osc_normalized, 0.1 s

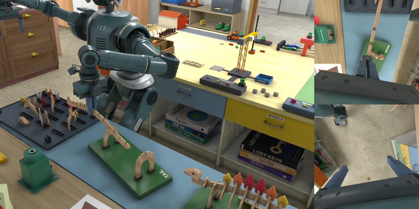R 367 -480 279, -1 0 -100, 100 2 -1, 110. L 415 433 199, 0 -4 -100, -100 -1 0, 5. Base. Camera 875 1272 745, -60 -64 -49, -74 67 3

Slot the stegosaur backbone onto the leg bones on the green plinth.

[0.000, 0.000, 0.000, 0.000, 0.000, 0.000, -1.00, -0.055, 0.135, 0.014, -0.004, -0.002, -0.005, 1.00, 0.000, 0.000, 0.000]
